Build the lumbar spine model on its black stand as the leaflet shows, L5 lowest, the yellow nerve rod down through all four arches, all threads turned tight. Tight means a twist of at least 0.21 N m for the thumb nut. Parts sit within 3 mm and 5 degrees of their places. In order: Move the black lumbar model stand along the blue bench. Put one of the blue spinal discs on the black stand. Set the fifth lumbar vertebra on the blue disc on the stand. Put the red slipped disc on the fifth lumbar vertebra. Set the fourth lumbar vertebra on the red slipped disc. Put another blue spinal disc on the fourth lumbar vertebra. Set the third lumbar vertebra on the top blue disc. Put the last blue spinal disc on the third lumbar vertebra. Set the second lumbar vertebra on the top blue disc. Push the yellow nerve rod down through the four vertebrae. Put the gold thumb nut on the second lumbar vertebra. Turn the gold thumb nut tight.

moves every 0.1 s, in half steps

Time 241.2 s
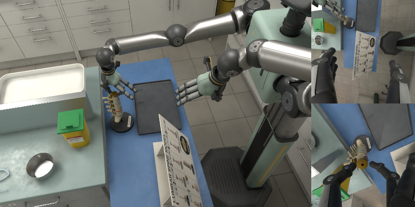C552 R437745462500600500596500471029t500475645i523603629m500522646r477602629e515684489 L529681398472593523596526514126t500576645i523426647m500426647r477426647e613598335

Rt500505500m500496500
Rt500501500
Rt500504499i500497503m500494498r500498501
Rt500508497i500494505m500488495r500495504
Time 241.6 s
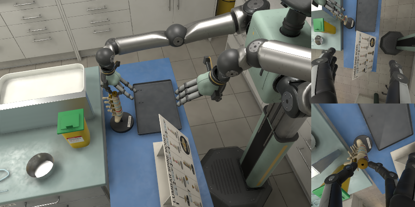C552 R437745462500600500596500471024t500477645i523602630m500519646r477600631e515684489 L529681398472593523596526514126t500576645i523426647m500426647r477426647e613598335

R506498501500508500500t500510496i500494505m500486494r500493506
R506498501500544500500t500511496i500494505m500485495r500494505e505518497
R506498501500584500500i500494505m500486496r500495503
R506500501500602502500t500510497i500494505r500496503
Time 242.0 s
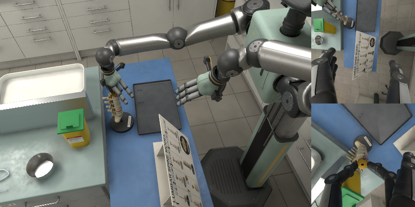C552 R437745462500600500576500435021t500479644i523594636m500517646r477591639e516687489 L529681398472593523596526514126t500576645i523426647m500426647r477426647e613597335

R504500501502608502500t500506499i500495504m500493498
R504500501502606500500t500504499i500499500m500495498
R506500501500606500500i500502498r500503498
R506500501500608502500
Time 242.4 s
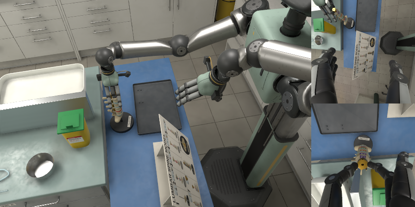C552 R437745462500600500504500400022t500478644i523589640m500518646r477592638e518696486 L529681398472593523596526514126t500576645i523426647m500426647r477426647e613597335

R504500501502608502500i500506496m500494498r500504497
R504500501502604500500
R506500501500606500500r500502498
R506500501502606502500r500502498
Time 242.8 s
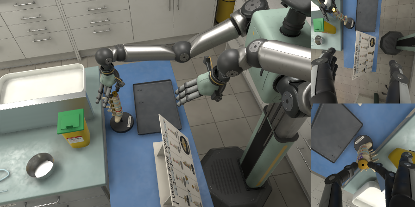C552 R437745462500600500432500427022t500479644i523594637m500518646r477593637e521703483 L529681398472593523596526514126t500576645i523426647m500426647r477426647e613597335

R504500501502606502500
R504500503502606500500
R503500505502604500500
R503500507502608500500m500492498
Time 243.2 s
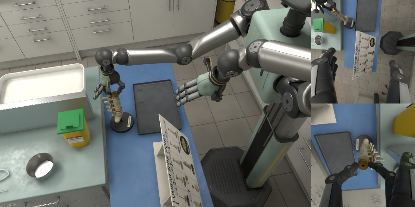C552 R437745462500600500400500499021t500481644i523594636m500519646r477591639e523706483 L529681398472593523596526514126t500576645i523426647m500426647r477426647e613597335

R505500507502606502500t500502500
R505500505502604502500
R505500505500606500500
R507502505500606500500
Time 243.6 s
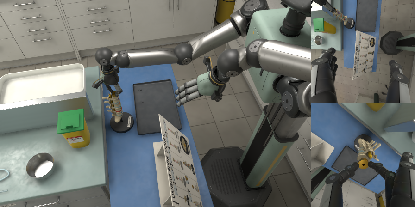C552 R436745462500600499430500572020t500481644i523594636m500519646r477591639e523706483 L529681398472593523596526514126t500576645i523426647m500426647r477426647e613597335

R508502503502606500500
R508502503502604498500
R506502503502604498500
R506502501502606500500
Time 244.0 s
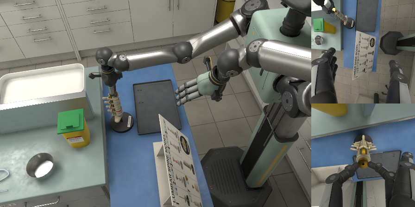C552 R437745462500600500503500600020t500481644i523594636m500518646r477591639e522702481 L529681398472593523596526514126t500576645i523426647m500426647r477426647e613597335

R508500501502606500500
R508502501502604500500
R506502501502604500500
R506500501502606498500
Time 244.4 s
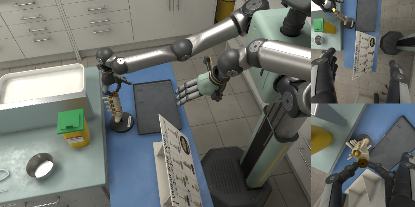C552 R437745462499600500574501567019t500480644i523594636m500517646r477591639e520695478 L529681398472593523596526514126t500576645i523426647m500426647r477426647e613597335

R506502501500606498500
R506502501500606500500
R504502501502606500500t500503499m500495499
R504502503502606500500t500505499m500495499e497474491
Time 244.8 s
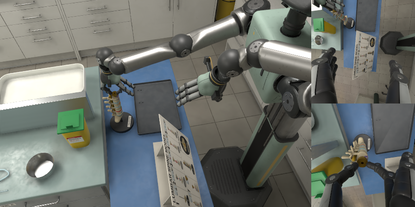C552 R437745462500600500600500492017t500480644i523594636m500515645r477591639e519685473 L529681398472593523596526514126t500576645i523426647m500426647r477426647e613597335

R505502505502598500500
R505502505500560498500r500504497
R505502505500522498500m500495499
Rt500505499i500499500m500495499r500503498
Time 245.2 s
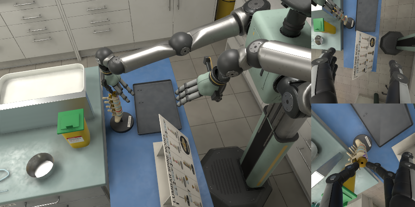C552 R437744462500600500590500456015t500481644i523594636m500514645r477592638e519682473 L529681398472593523596526514126t500576645i523426647m500426647r477426647e613598335

Rt500504499i500498501m500496499r500501499
Rt500503499i500500499m500498499r500502499
R505502505t500499500i500504497m500501500r500503498
R505498505t500494501i500508494m500507501r500507494
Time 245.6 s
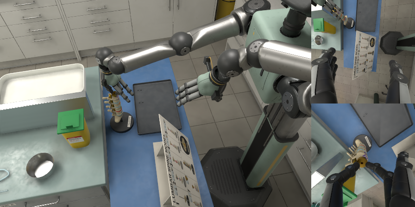C552 R437744462500600500590500456013t500482644i523590639m500514645r477595636e519682473 L529681398472593523596526514126t500576645i523426647m500426647r477426647e613598335

Rt500491501i500514489m500511502r500507495
R506498503500490500500t500491501i500511491r500508493
R506498503500456500500t500492501m500506501r500506494
R506496503498420500500t500496500m500503500
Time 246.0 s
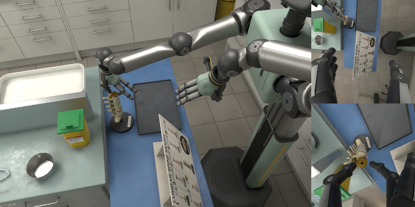C552 R437744462500600500597500477032t500473645i523601630m500524647r477601630e519682472 L529681398472593523596526514126t500576645i523426647m500426647r477426647e613598335

R505496505498404500500t500499500e503526509
R503498505500400500500i500501499
R503500505500400500500r500501500
R505498505498400500500
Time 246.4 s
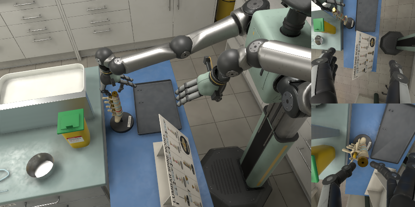C552 R437744462500600501587499550034t500473645i523602629m500525646r477603628e519688474 L529681398472593523596526514126t500576645i523426647m500426647r477426647e613597335

R505498505498400500500
R505498505498400500500e504544523
R505498505498400500500
R503500505498400500500
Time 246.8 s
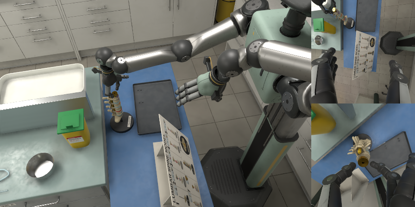C552 R437744462500600501528499596034t500473645i523603629m500525646r477603629e520697479 L529681398472593523596526514126t500576645i523426647m500426647r477426647e613598335

R502498502498400500500
R504498503498402500500
R504498503498400500500
R504498503498406500500
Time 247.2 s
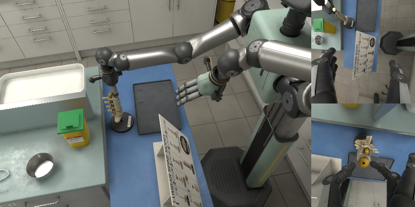C552 R437744462500600501456500590034t500473645i523603629m500525646r477603629e522703482 L529681398472593523596526514126t500576645i523426647m500426647r477426647e613598335

R502498502498444500500
hold
hold
hold
hold
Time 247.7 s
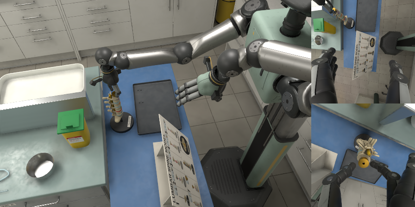C552 R437744462500600500442500581034t500473645i523603629m500525646r477603629e522704482 L529681398472593523596526514126t500576645i523426647m500426647r477426647e613598335

hold
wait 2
R501504504
R501510506
R501512506
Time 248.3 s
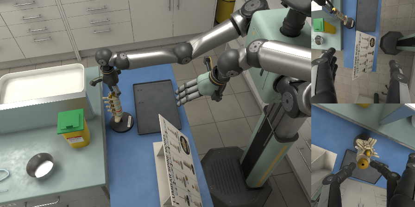C552 R436746463500600500442500581034t500473645i523603629m500525646r477603629e522704482 L529681398472593523596526514126t500576645i523426647m500426647r477426647e613598335

R503510505
R504504503
R502500502500498502500
Rt500502500m500499500
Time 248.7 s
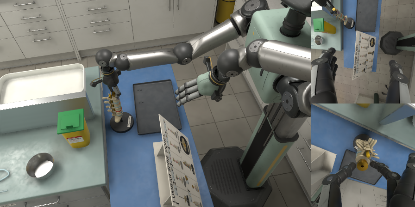C552 R436747463500600500441500581034t500473645i523603629m500525646r477603629e523704482 L529681398472593523596526514126t500576645i523426647m500426647r477426647e613598335

R504498503500500500500t500505500m500495500
Rt500508500m500492500
Rt500502500m500499500
Rt500506498i500498502m500492497r500499501
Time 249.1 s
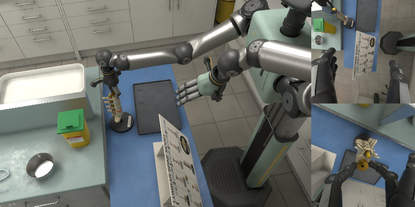C552 R436747463500600500441500581026t500477645i523603629m500520647r477603629e523704482 L529681398472593523596526514126t500576645i523426647m500426647r477426647e613598335

Rt500514494i500494505m500480491r500496503
Rt500522490m500468484r500493506
Rt500523490i500494505m500468484r500494505
Rt500524489i500494505m500468483r500494505
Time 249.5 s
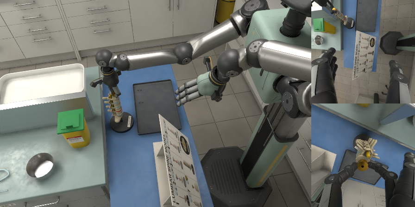C552 R436747463500600500441500581021t500479644i523596634m500517645r477597634e523704482 L529681398472593523596526514126t500576645i523426647m500426647r477426647e613598335

R503498505i500494505r500494505
R503500505500506500500i500493505r500493505
R503500505500534500500t500524490i500496503
R503500505500566502500
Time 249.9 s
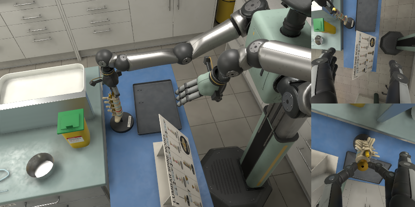C552 R436747463500600500456500590020t500479644i523590639m500517645r477587641e522704482 L529681398472593523596526514126t500576645i523426647m500426647r477426647e613598335

R503500505500580502500
R503500505500578500500
R503500505500550498500
hold
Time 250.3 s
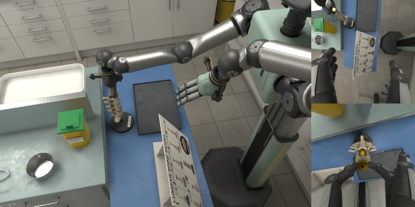C552 R436747463500600500500500600020t500479644i523590640m500517645r477586642e521701480 L529681398472593523596526514126t500576645i523426647m500426647r477426647e613598335

hold
hold
R503500505502530500500
R504500503502556500500
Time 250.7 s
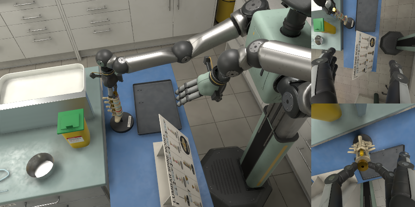C552 R436747463500600500515500599020t500479644i523590640m500517645r477586642e521699480 L529681398472593523596526514126t500576645i523426647m500426647r477426647e613598335

R503500505500542502500
R503500505500516502500
hold
hold
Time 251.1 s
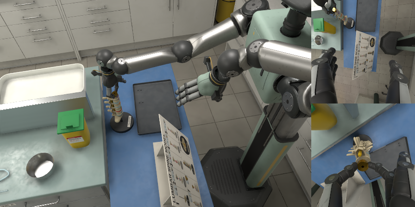C552 R436748463500600500528500596020t500479644i523590640m500517645r477586642e521698479 L529681398472593523596526514126t500576645i523426647m500426647r477426647e613598335

R503498505500530500500
R503498505500556500500
R503500505500542500500
hold
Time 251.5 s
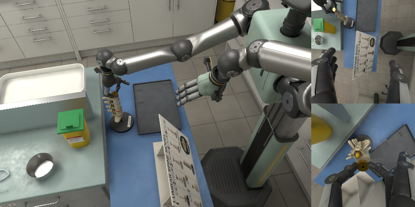C552 R436748463500600500553500585020t500479644i523590640m500517645r477586642e520695477 L529681398472593523596526514126t500576645i523426647m500426647r477426647e613598335

hold
R504498503500530500500
R504498503500558500500
R504498503500542500500
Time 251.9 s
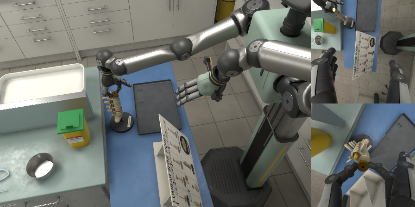C552 R436748463500600500573500569020t500479644i523590640m500518645r477586642e520692476 L529681398472593523596526514126t500576645i523426647m500426647r477426647e613598335

R504498503500516500500
hold
hold
Rt500518493i500499500m500474489r500502499
Rt500506498i500499500m500491497r500501500
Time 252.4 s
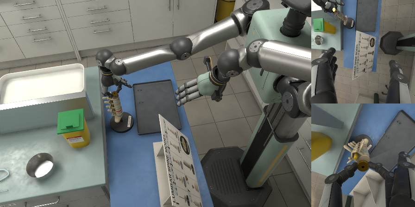C552 R436748463500600500574500567021t500480644i523588640m500518645r477587642e520691475 L529681398472593523596526514126t500576645i523426647m500426647r477426647e613598335

Rt500499500i500501500m500499500
Ri500500501m500500499r500499500
Rt500499500i500498501
Rt500499500i500501500m500500499
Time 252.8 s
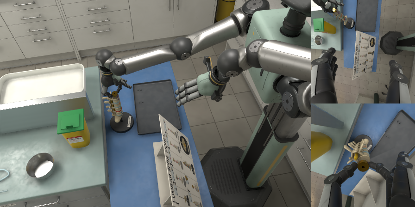C552 R436748463500600500574500567025t500478644i523587641m500520645r477582644e520691475 L529681398472593523596526514126t500576645i523426647m500426647r477426647e613598335

Rt500497500m500502500r500504497
hold
R506498503
R506496503i500505497r500507496
R506494503500492500500i500505496m500502501r500509495
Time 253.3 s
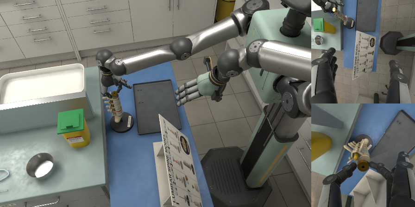C552 R436747463500600500574500567029t500475644i523590640m500522645r477584643e520691475 L529681398472593523596526514126t500576645i523426647m500426647r477426647e613598335

R505494505500456500500t500499500i500510492r500513491
R505496505500418500500t500499501i500511492m500502501r500515489
R503498505498402500500t500499501i500509493m500502501
R503498505498398500500i500505496
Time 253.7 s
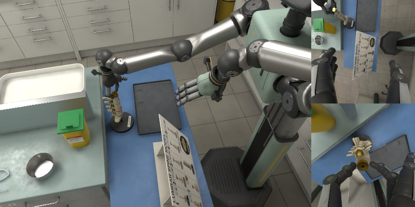C552 R436747463500600500523500597033t500474645i523601631m500524647r477598633e520696478 L529681398472593523596526514126t500576645i523426647m500426647r477426647e613598335

R504498503498396500500t500499500i500502498m500501500r500504496
R504498503498398500500r500503497
R504498503498400500500r500503497
R504498503498406500500i500503498r500503498
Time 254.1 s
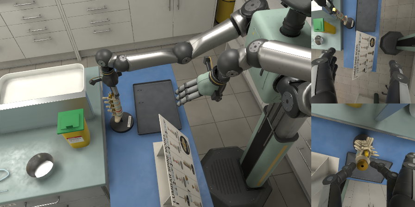C552 R436747463500600500448500585034t500473645i523600631m500525646r477599633e522703481 L529681398472593523596526514126t500576645i523426647m500426647r477426647e613598335

R504498503498444500500
R504498503500482500500i500502498r500504497
hold
hold
Rt500503500m500497500
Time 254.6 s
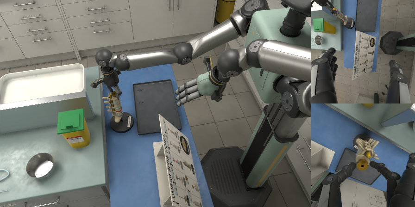C552 R436747463500600501434500575034t500473645i523603629m500525646r477602630e522704482 L529681398472593523596526514126t500576645i523426647m500426647r477426647e613598335

Rt500507500m500493500
Rt500510500m500490500
Rt500504499i500499501m500495499r500501499
Rt500510496i500495504m500486494r500499501
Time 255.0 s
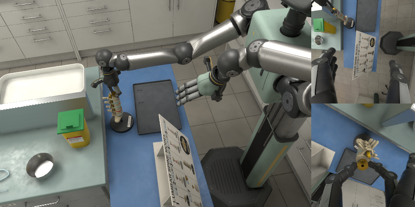C552 R436747463500600500435500576024t500478645i523603629m500519647r477601631e522704482 L529681398472593523596526514126t500576645i523426647m500426647r477426647e613598335

Rt500518492i500494505m500473487r500496503
Rt500523489i500494505m500467482r500493505
Ri500494505r500493505
R502498502t500525489i500494505m500466482r500493505
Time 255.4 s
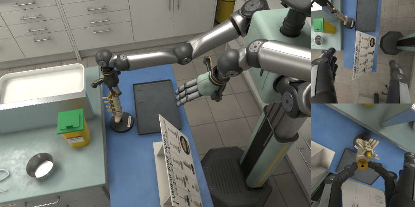C552 R436747463500600500435500576021t500479644i523596635m500517645r477595636e522704482 L529681398472593523596526514126t500576645i523426647m500426647r477426647e613598335

R501500504i500493505r500493504
R503502505500522502500i500493504r500493504
R503502505500564502500i500495503r500493504
R501502504500594500500i500494503r500493504
